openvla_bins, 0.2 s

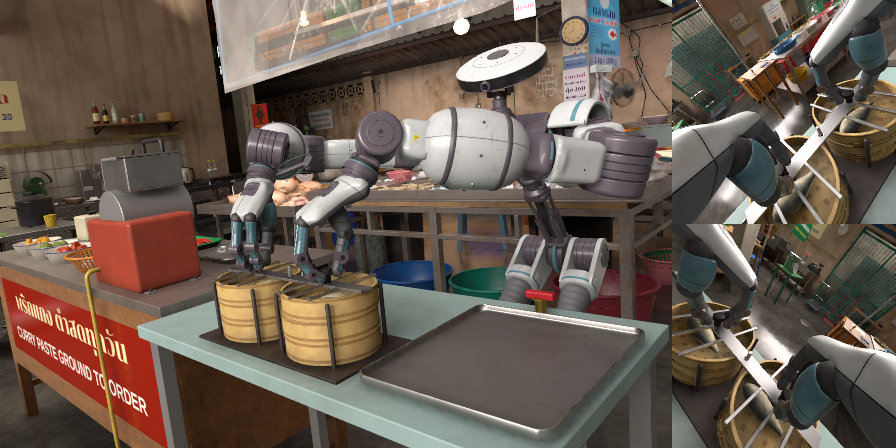R -155 73 1107, 11 98 16, -43 19 -88, 19, tips 21 39 153, 30 77 154, 5 78 155. L -16 82 968, 10 98 17, 90 -16 40, 17, tips 21 -40 152, 31 -77 154, 5 -79 153. Base. Camera 379, -11 -98 -15

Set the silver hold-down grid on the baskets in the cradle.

128 128 128 128 128 128 75 128 124 128 128 133 128 128 132 127 128 128 128 128 128 128 74 128 133 129 128 123 129 128 125 128 128 128 128
